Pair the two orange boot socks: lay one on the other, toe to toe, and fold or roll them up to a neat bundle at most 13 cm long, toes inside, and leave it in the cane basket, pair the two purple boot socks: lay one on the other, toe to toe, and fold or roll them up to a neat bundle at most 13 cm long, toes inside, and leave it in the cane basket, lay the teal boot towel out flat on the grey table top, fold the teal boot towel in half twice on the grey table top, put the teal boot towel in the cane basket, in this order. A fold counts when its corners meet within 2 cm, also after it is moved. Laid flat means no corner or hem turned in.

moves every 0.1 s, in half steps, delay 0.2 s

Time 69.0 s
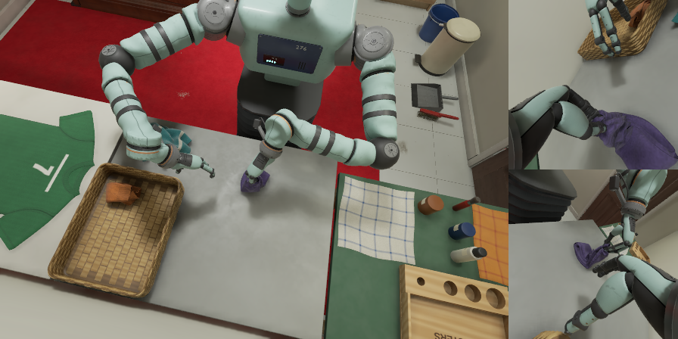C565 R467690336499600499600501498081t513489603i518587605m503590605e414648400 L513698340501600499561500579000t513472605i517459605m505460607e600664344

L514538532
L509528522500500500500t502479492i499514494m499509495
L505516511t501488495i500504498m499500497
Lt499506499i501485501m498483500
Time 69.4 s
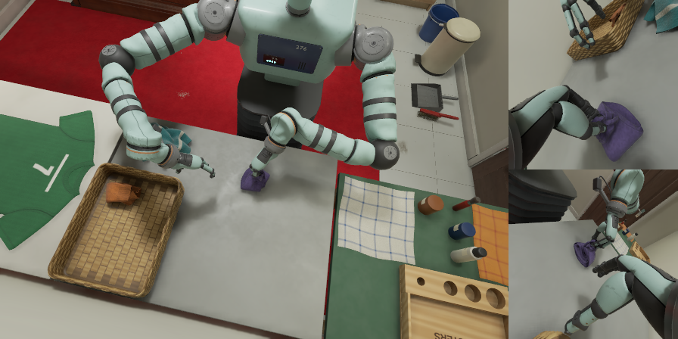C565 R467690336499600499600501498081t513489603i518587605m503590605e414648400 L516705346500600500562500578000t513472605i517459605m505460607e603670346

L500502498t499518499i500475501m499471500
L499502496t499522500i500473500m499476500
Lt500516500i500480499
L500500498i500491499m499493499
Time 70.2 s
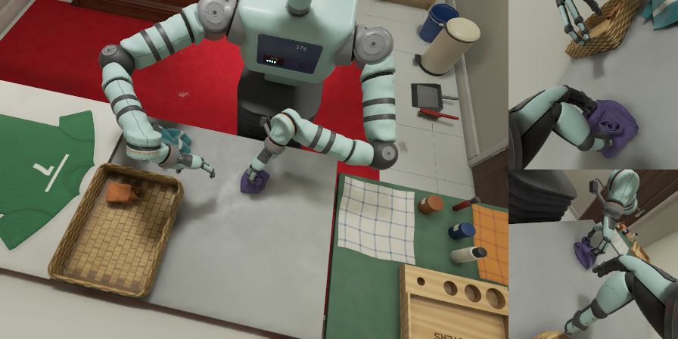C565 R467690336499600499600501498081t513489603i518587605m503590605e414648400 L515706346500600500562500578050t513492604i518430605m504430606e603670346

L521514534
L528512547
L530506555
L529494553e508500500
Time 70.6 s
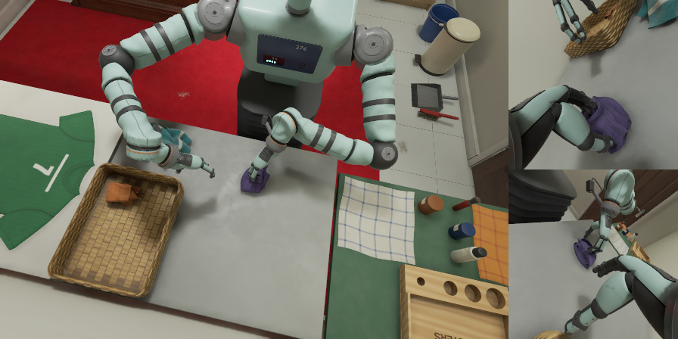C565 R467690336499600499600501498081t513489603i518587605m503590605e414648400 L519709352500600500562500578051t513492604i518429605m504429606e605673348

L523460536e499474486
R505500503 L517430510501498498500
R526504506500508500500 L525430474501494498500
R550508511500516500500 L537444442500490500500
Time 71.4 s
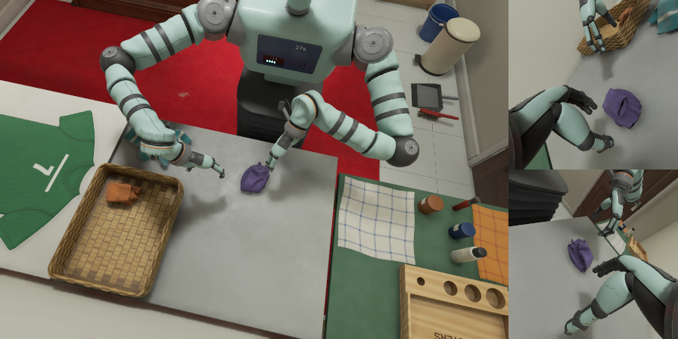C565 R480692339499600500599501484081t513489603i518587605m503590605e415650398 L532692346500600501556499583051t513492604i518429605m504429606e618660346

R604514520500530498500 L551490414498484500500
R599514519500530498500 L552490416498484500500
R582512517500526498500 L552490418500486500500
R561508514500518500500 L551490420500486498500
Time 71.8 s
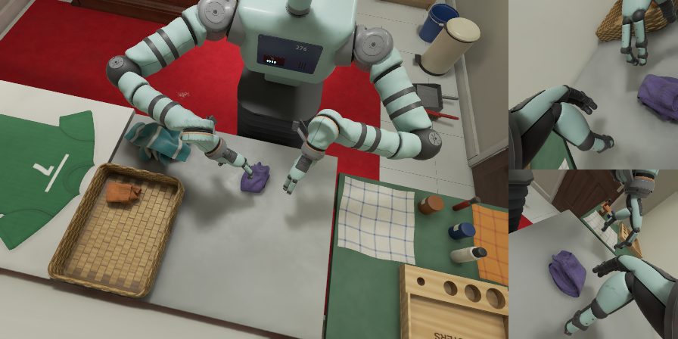C565 R503695343500600500592501461081t513489603i518587605m503590605e422652389 L544689327500600501546500589051t513492604i518429605m503429606e630656350

R533504509500510500500 L541490433498488499500
L529492450498492500500
L515498476498496500500
R499502502 L505500495
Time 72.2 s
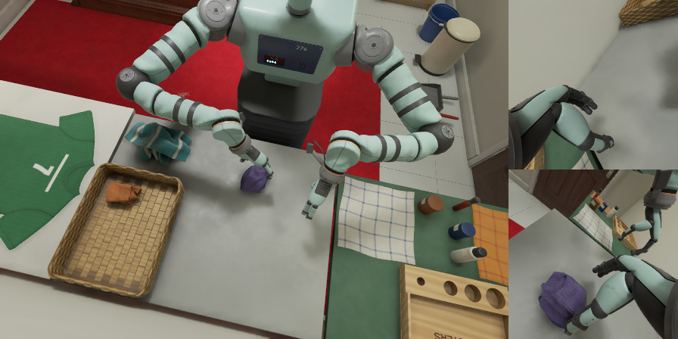C565 R514696344500600500587500451081t513489603i518587605m503590605e426653385 L554687310500600501537499593051t513492604i518429605m503429606e634654352

hold
hold
hold
hold
R499502502 L499502502
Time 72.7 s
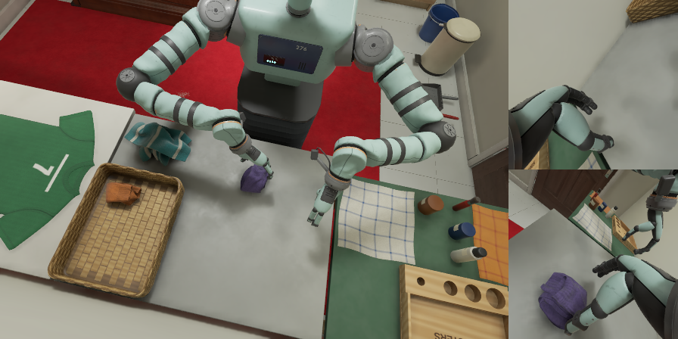C565 R513696345500600500587500451081t513489603i518587605m503590605e426653385 L555687308500600500536500593051t513492604i518429605m503429606e634653352

hold
R499502502 L499502502
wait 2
R500518500500498500500
R499538496500496500500
R499554494500494500500
R499564494498494500500
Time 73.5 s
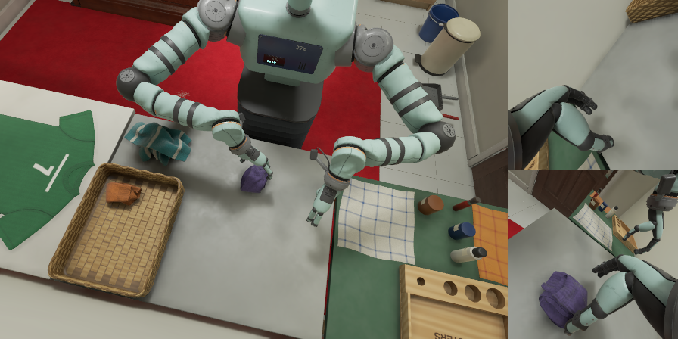C565 R513699344500600501588500452081t513489603i518587605m503590605e427656385 L555687308500600500536500593051t513492604i518429605m503429606e634654352

R500560498
R500552500
R500540500
R500528502
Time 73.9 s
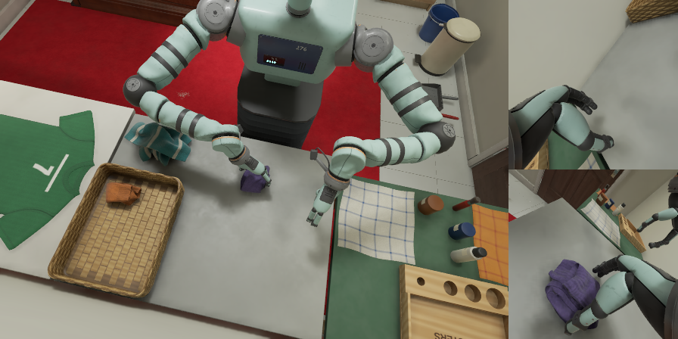C565 R513711343500600500589500455081t513489603i518587605m503590605e428664387 L555687308500600500536500593051t513492604i518429605m503429606e634654352

hold
R499504502
hold
Rt500510501i500495500m500494500
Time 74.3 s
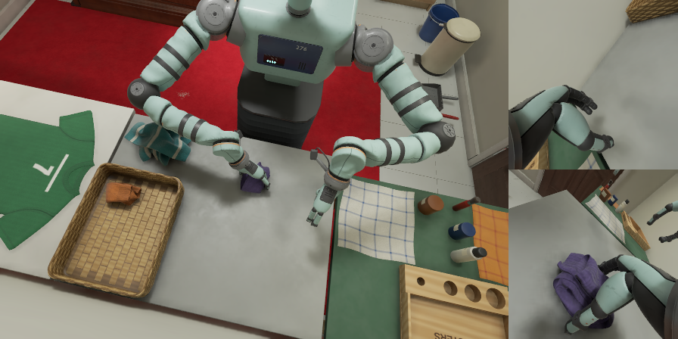C565 R513716343500600500589500455081t513489603i518587605m503590605e429666388 L555687308500600500536500593051t513492604i518429605m503429606e634654352

Rt500516501i500489500m500489500
Rt500515501i500490500m500488500
Rt500512500i500493499m500488500
Rt500513500i500493499m500488500
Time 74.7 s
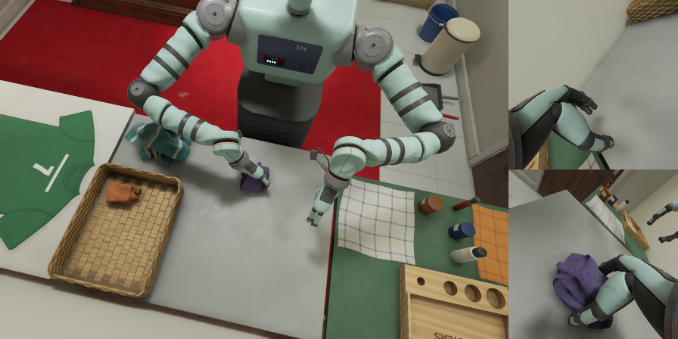C565 R513716343500600500589500455063t513503604i518577606m503580605e429666388 L555687308500600500536500593051t513492604i518429605m503429606e634654352

Rt500513500i500489500m500488500
Rt500506500i500489500m500488500
Rt500503500i500490500m500495500
Rt500503500i500495500m500495500
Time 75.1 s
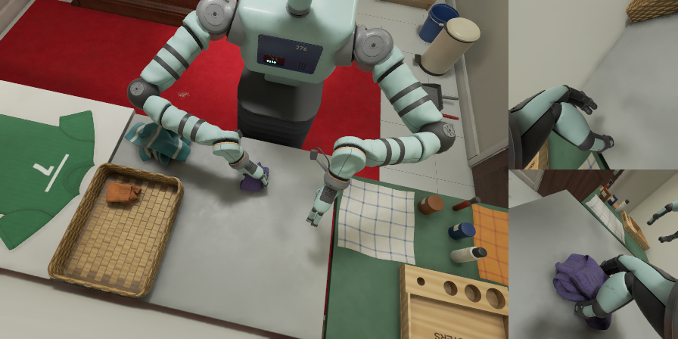C565 R513716343500600500589500455038t513515605i518566606m503566605e429666388 L555687308500600500536500593051t513492604i518429605m503429606e634654352

Ri500496500m500496500
Rt500500499m500499500
Rt500508498i500493498m500497499
Rt501515496i500489497m500495498
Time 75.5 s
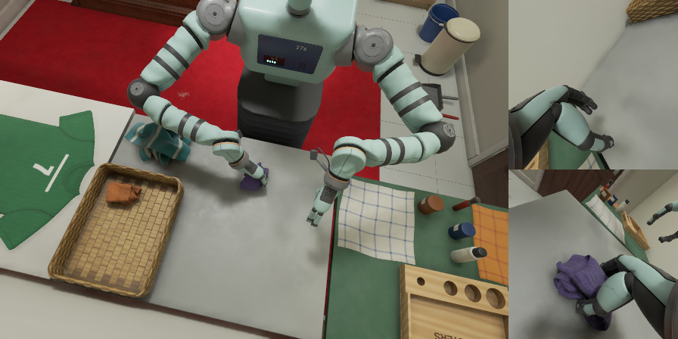C565 R513716343500600500589500455031t513517605i518560606m503561605e429666388 L555687308500600500536500593051t513492604i518429605m503429606e634654352

Rt501519496i500487497m500493498
hold
Rt501506499i500496499m500497500
Rt501501500i499497500
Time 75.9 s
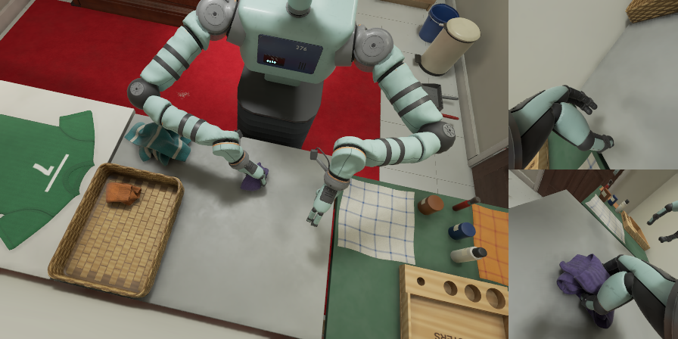C565 R513716343500600500589500455012t513529602i518551604m503555604e429666388 L555687308500600500536500593051t513492604i518429605m503429606e634654352

Rt500500501i499498500
R500490502t500499501m500499501
R500468502t500499501i500499500
R500444500
R500422502m500499500
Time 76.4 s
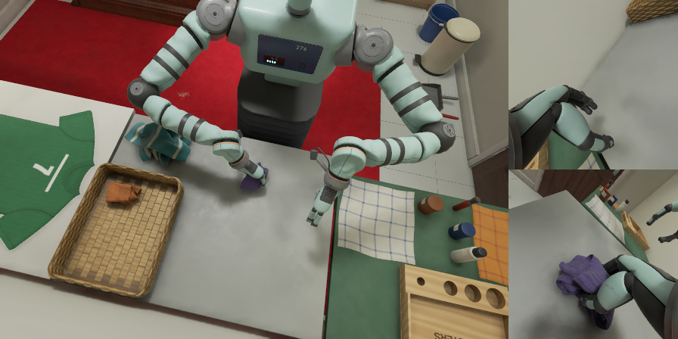C565 R513714343500600500589500454015t513526604i517551604m503555605e428664387 L555687308500600500536500593051t513492604i518429605m503429606e634654352

R500420502t501500500i500499500
R500434502
R500458502
R500484502
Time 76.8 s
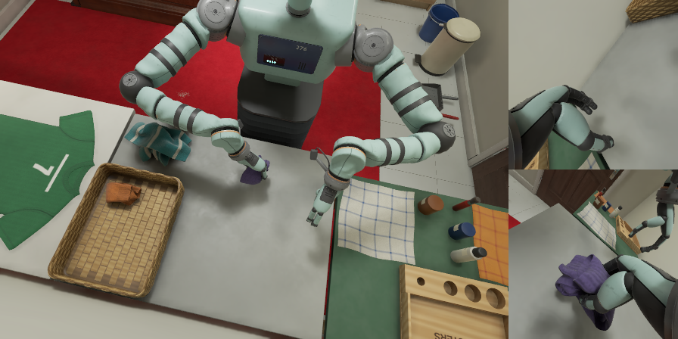C565 R513696343500600500589500454016t513524604i517552605m503554605e427653385 L555687308500600500536500593051t513492604i518429605m503429606e634654352

hold
hold
Rt499500500
hold
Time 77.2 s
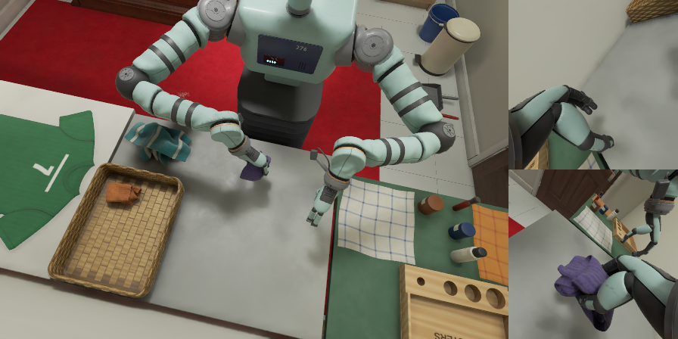C565 R513694343500600500589500455017t512523604i517552605m503554605e426651385 L555687308500600500536500593051t513492604i518429605m503429606e634654352

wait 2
R484494492500508500500
R465488482500518500500
R446482472500526500500
R432478465500532500500t501500500
R428478464500536500500
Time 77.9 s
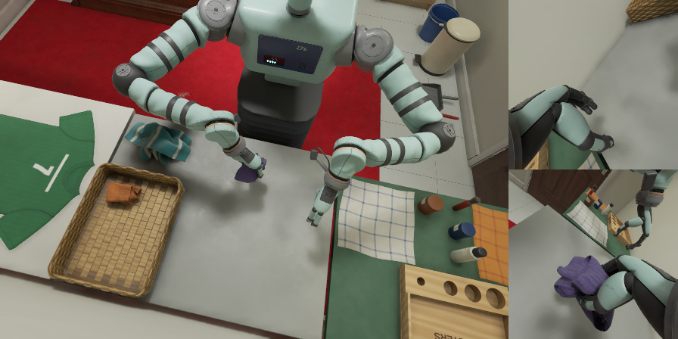C565 R506692339500600500583500444017t512523604i517552605m503554605e423649388 L555687308500600500536500593051t513492604i518429605m503429606e634654352

R428480464500538500500
R427484468500538500500
R426488475500536500500
R425494479498536500500
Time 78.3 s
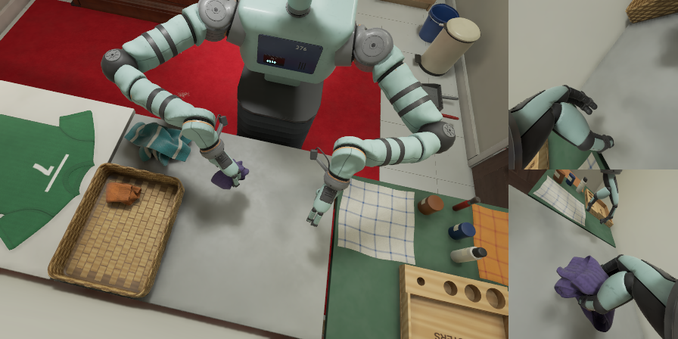C565 R488687330501600501561500421017t513523605i517552605m503554605e417644394 L555687308500600500536500593051t513492604i518429605m503429606e634654352

R424498483499536502500
R423500488500536502500
R423502490500536500500
R423504490500536500500
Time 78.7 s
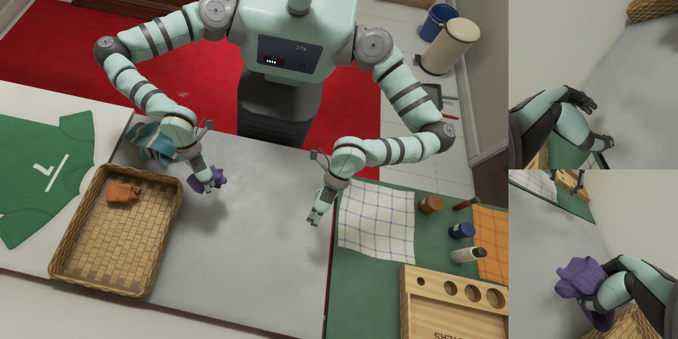C565 R470686326501600500537500407017t513523605i517551605m503554605e412640401 L555687308500600500536500593051t513492604i518429605m503429606e634654352

R423504490500536500500
R422502490500538502500
R423504490500538502500
R423508490499536502500
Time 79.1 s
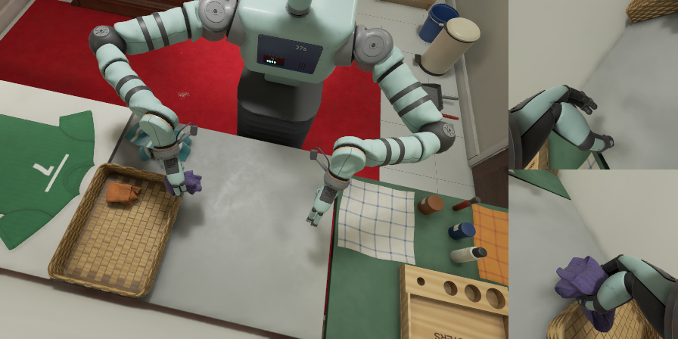C565 R453686324501600501510501400017t513523605i517551605m503554605e409638408 L555687308500600500536500593051t513492604i518429605m503429606e634654352

R426516491498534500500
R436536491500530500500
R451554493500524502500
R475564498500514502500
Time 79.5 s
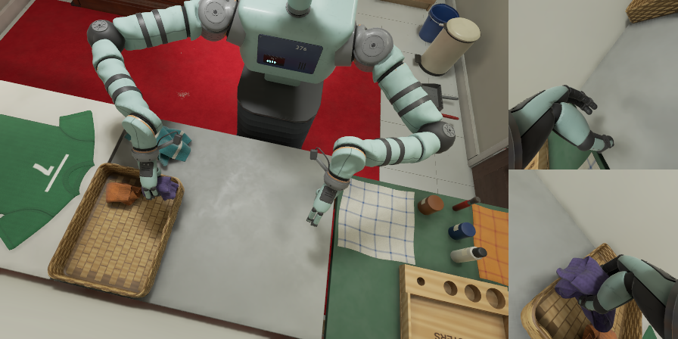C565 R438692321501600500485501401017t513523605i517551605m503554605e408639411 L555687308500600500536500593051t513492604i518429605m503429606e634654352

R492566500
R499566502
R500564502498500500500 L499500504500498500500t500498500i500502500m500502500
R502552501 L491504514500492500500t500493500i500503500
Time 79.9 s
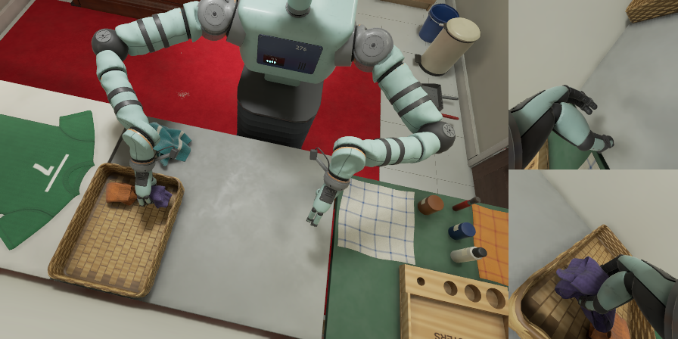C565 R435707321500600501481501402017t513523605i517551605m503554605e409646410 L555687308500600500536500593050t513492604i518430605m503429606e634654352

R502538501i500501500 L482508527500486500500t500498500i500502500
R500520502t500494501i500507502m500506501 L472510539500478500500
Rt500483501i500520502m500517501 L465514550500472500500
R500498502t500477500i500526500m500525500 L461514552500470500500
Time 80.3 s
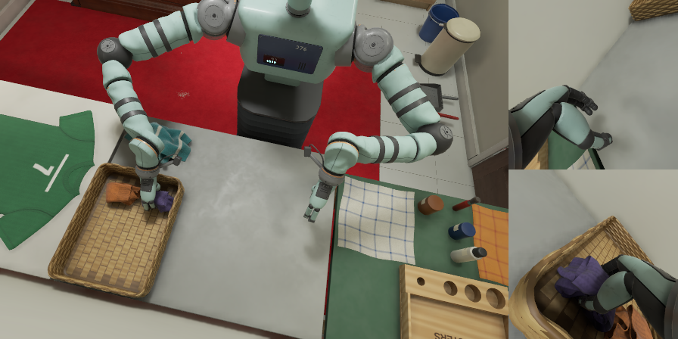C565 R435713321500600500481500402024t513520605i517556606m503557606e409651409 L550688315500600500523500597046t513489604i518432605m504431606e630654350

Rt500481499i500521498 L462514554500470500500
R502496501i500512498 L462516554500470500500
R502492501 L461516552500470500500
R500476502m500502500 L469512542500476500500
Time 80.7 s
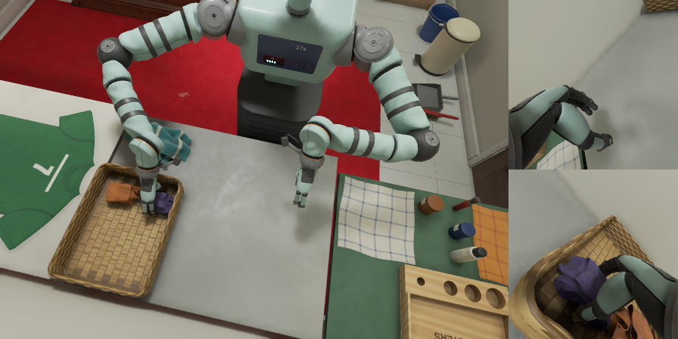C565 R435713321500600500481500402068t513499605i518580605m503579605e409650409 L541691326500600500501500600046t513490604i518432605m504431606e618653344

R500458502 L479508532500482500500e456486488
R500448502 L490504519
R502446501t500503500i500496500m500497500 L498502507500496502500
R502444501t500509500i500490500m500491500
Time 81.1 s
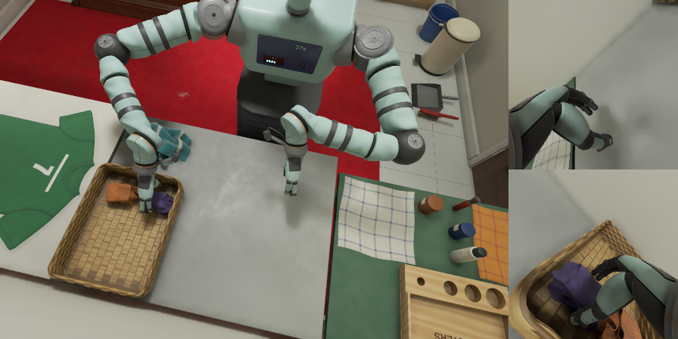C565 R435703321500600500481500402070t513498604i518581605m503581605e409646410 L537693332500600499490501599046t513490604i518432605m504431606e608650341

R505444503500498500500t500512500i500487500m500488500
R517442510500488500500t500511500i500494500m500489500
R531444517498476499500t500504500i500495500m500495500
R542468521498468499500t500499500i500499500m500499500
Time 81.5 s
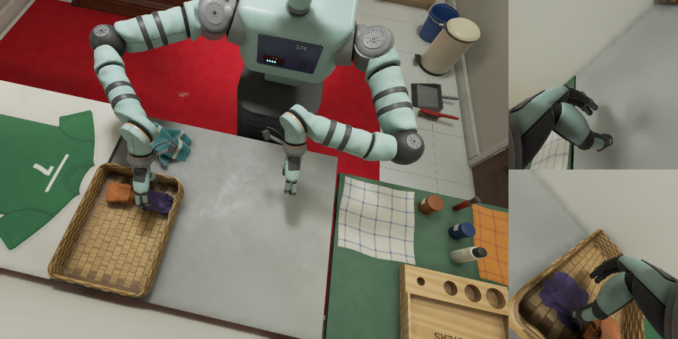C565 R437692322500600500485500401048t513509605i518569605m503570605e408640412 L537693332500600500489500599046t513490604i518432605m504431606e608650341

R549494523498464499500t500504500i500495500m500499500
R551504525497462497500t500501500i500499500
R549506525497462497500t500504500i500497500m500498500
R549508525497462497500t500501500i500501500m500499500
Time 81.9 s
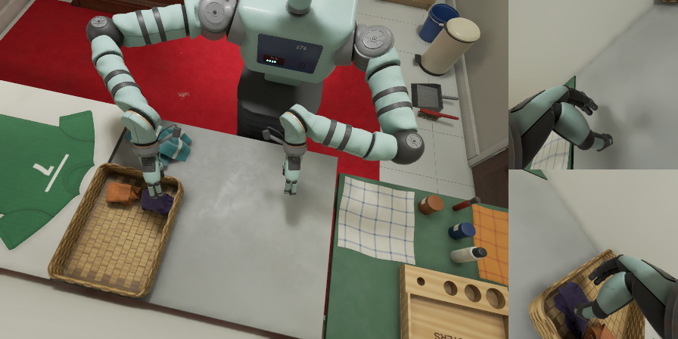C565 R447688326502600498511498401042t513512605i517566605m503567605e407638414 L537693332500600500489500599046t513490604i518432605m504431606e608650341

R551506525497462497500
R551506525498462499500t500499500i500501500
R551506525498462499500
R549506525497462497500e502502493
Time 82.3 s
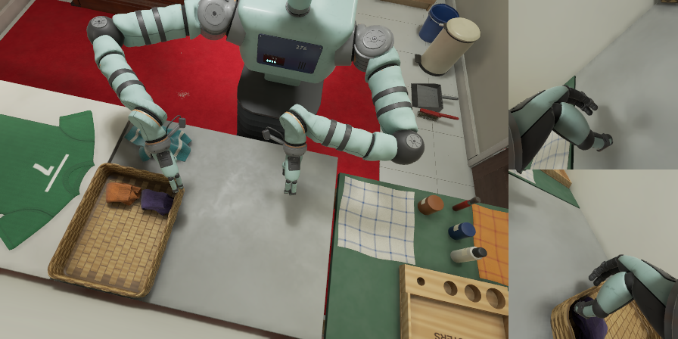C565 R458689332504600496540495408041t513512605i517567605m503566605e406639415 L537693332500600500489500599046t513490604i518432605m504431606e608650341

R549506525497462497500
R549506525498464499500
R549508525498464499500
R551506525497462497500
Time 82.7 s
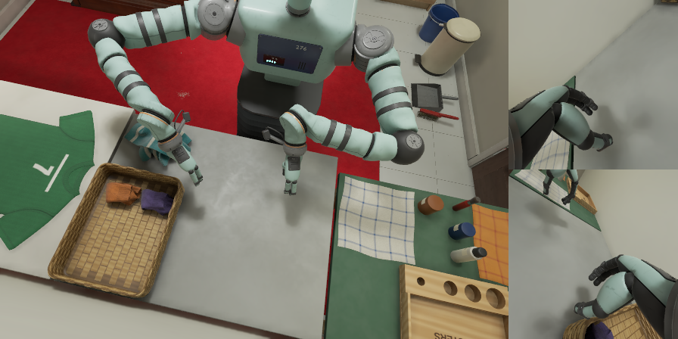C565 R470691337507600496566492426042t513512605i517567605m503566605e407641414 L537693332500600500489500599046t513490604i518432605m504431606e608650341

R551506525497462497500
R549506525498462499500
R549506525498462499500
R549506525498462499500
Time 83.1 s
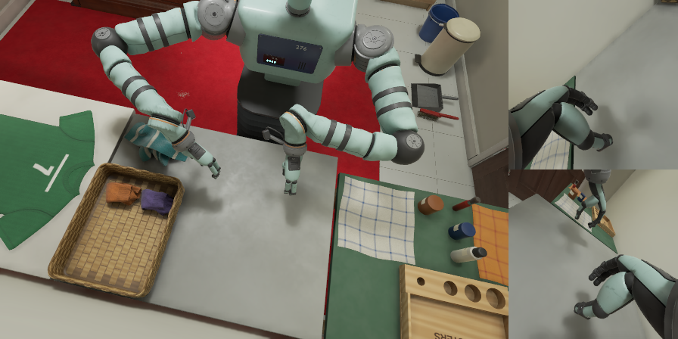C565 R480692342509599496583490445042t513512605i517567605m503566605e408645410 L537693332500600500489500599046t513490604i518432605m504431606e608650341

R549506523498464499500
R542506519498470499500
R530504515500478498500
R516502508500488498500
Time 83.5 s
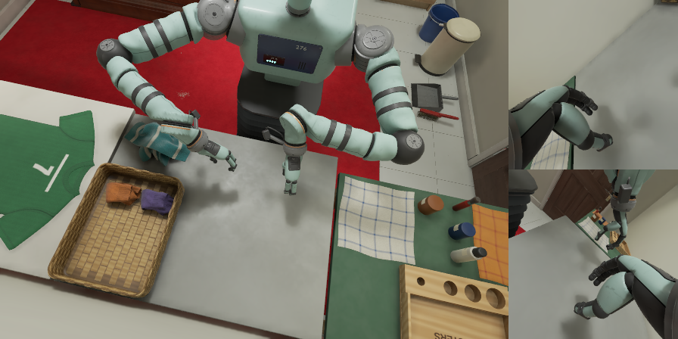C565 R490693347511599497595488471042t513512605i517567605m503566605e411649405 L537693332500600500489500599046t513490604i518432605m504431606e608650341

hold
R501502504
hold
hold
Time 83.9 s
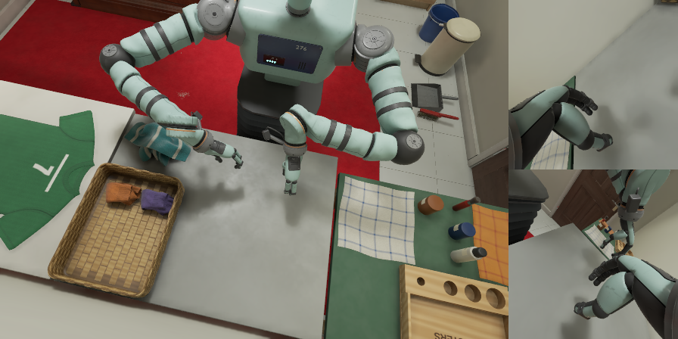C565 R492693347512599497596487475042t513512605i517567605m503566605e412650403 L537693332500600500489500599046t513490604i518432605m504431606e608650341

B499495500
B498485500
B496475501
L491500506500500498500 B494465501
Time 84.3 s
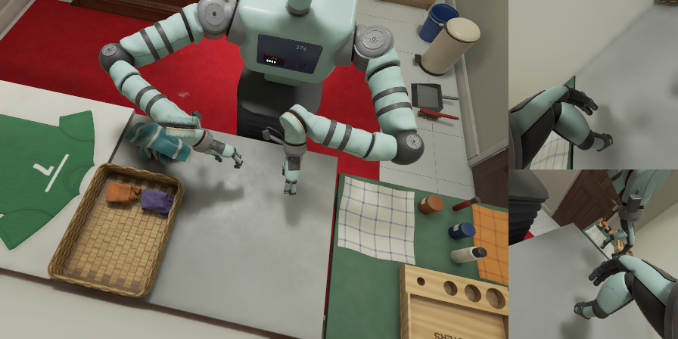C565 R489693349512599497596488475042t513512605i517567605m503566605e409650405 L534693333499600500489500599046t513490604i518432605m504431606e605650342

R493502504 L493500506 B493457500
B492449500
B491443501
B490439502
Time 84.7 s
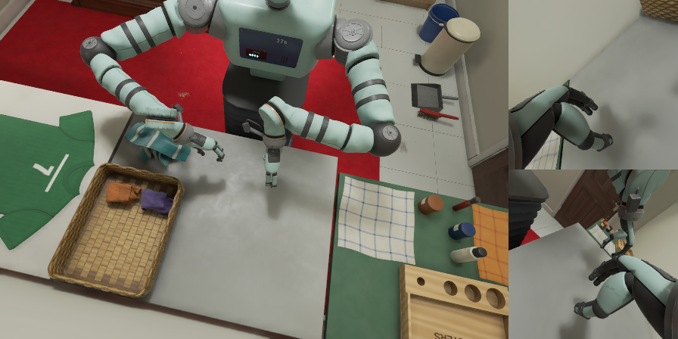C565 R469693356512599497596488475042t513512605i517567605m503566605e392650411 L514693341500600500489500599046t513490604i518432605m504431606e588650349

B489436501
B489434501
B490435501
B490437501
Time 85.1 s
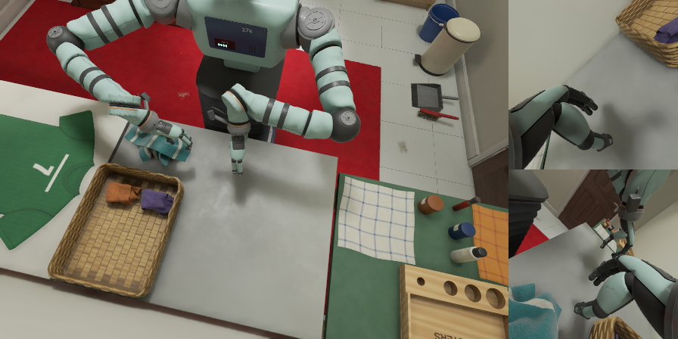C565 R442693366512599497596487475042t513512605i517567605m503566605e366650420 L487693351500600500489500599046t513490604i518432605m504431606e561650359

B490441501
B491446501
B492452500
B494460500
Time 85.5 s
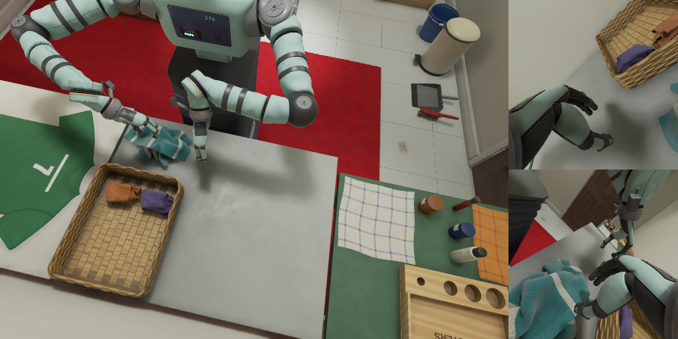C565 R418693375513599497596487475042t513512605i517567605m503566605e341651429 L463693360500600500488500599046t513490604i518432605m504431606e537650369

B495470501
B497480501
B498489500
hold
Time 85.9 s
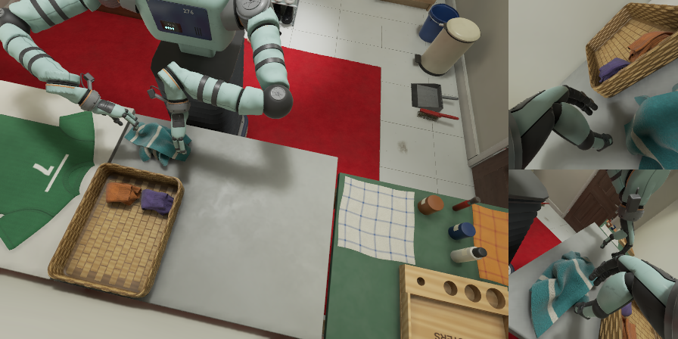C565 R407693379513599497596487476042t513512605i517567605m503566605e328650434 L452693364501600500488500599046t513490604i518432605m504431606e524650373

hold
hold
hold
R499504502 L499504502
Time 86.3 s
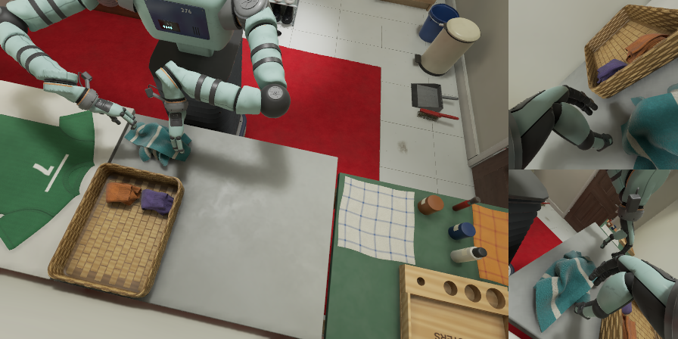C565 R407693379512599497596487476042t513512605i517567605m503566605e327650434 L452693364500600500488500599046t513490604i518432605m504431606e523650374

R501516504 L500516502
R501530504 L500532502
R499546504 L499548502
R497558505 L499558502
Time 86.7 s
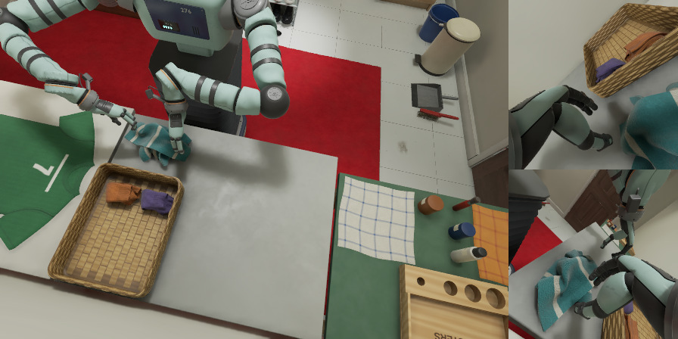C565 R407697379512599497596487475042t513512605i517567605m503566605e327652435 L452698364500600500488500599046t513490604i518432605m504431606e523653374

R498562507500502500500 L499564502500502500500
R498560507 L499564502
R499554506 L499556504
R501544504 L501544504
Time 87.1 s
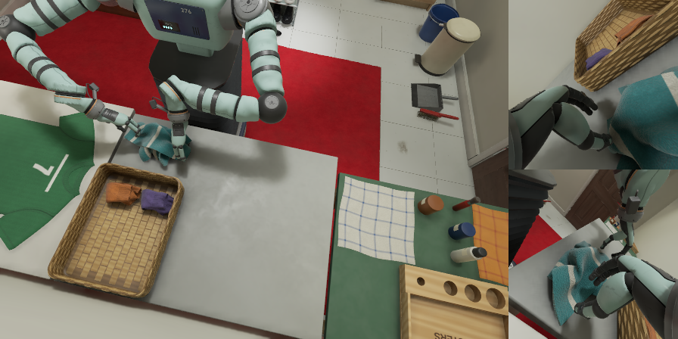C565 R406711380513599497596487475042t513512605i517567605m503566605e328660437 L451711364501600500489500599046t513490604i518432605m504431606e522663377

R500530502 L500530502
R500518502 L500520502
R500510502
Rt500503500i500498500m500497500 Lt500497501i500503500m500503500
